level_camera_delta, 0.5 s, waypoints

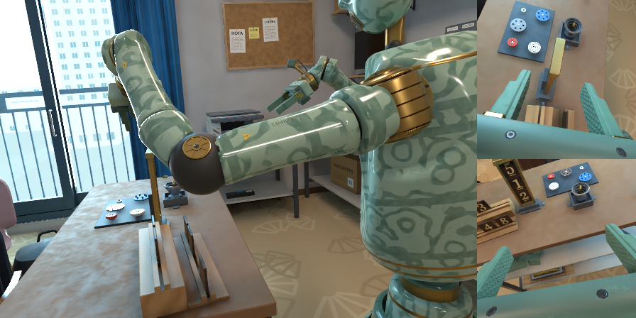R 114 79 1066, -83 54 -13, -15 1 99, 110. L -237 73 785, -16 70 70, 98 0 21, 60. Base. Camera 394, -1 22 98, 100 7 0

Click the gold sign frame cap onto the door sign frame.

R500500500501500502500 L503494484500501499500 B500500500
